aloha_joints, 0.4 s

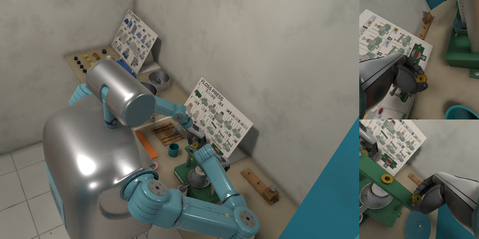R joints 68 35 -81 119 31 -89 80, 459 -103 205, 0 0 -100, 100 0 0, 22, tips 15 27 124, 23 64 125, 7 65 125. L joints 58 35 -78 71 65 -35 -1, 565 178 58, 1 0 -100, -79 61 0, 22, tips 15 -28 124, 24 -65 125, 6 -66 125. Torso joints 364. Base. Camera -200 -653 1264, 45 58 -68, 84 -53 10
[1.018, 0.604, -1.354, 1.233, 1.133, -0.606, -0.024, 0.23, 0.015, -0.028, 0.124, 0.024, -0.065, 0.125, 0.006, -0.066, 0.125, 1.180, 0.611, -1.406, 2.080, 0.541, -1.545, 1.400, 0.23, 0.015, 0.027, 0.124, 0.023, 0.064, 0.125, 0.007, 0.065, 0.125, 0.364, 0.000, 0.000, 0.000]

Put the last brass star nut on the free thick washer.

[1.085, 0.727, -1.299, 1.664, 0.936, -0.868, 0.343, 0.08, 0.017, -0.049, 0.117, 0.022, -0.053, 0.121, 0.006, -0.055, 0.120, 1.179, 0.611, -1.407, 2.078, 0.541, -1.543, 1.399, 0.08, 0.016, 0.048, 0.117, 0.022, 0.052, 0.121, 0.006, 0.056, 0.122, 0.364, 0.000, 0.000, 0.000]
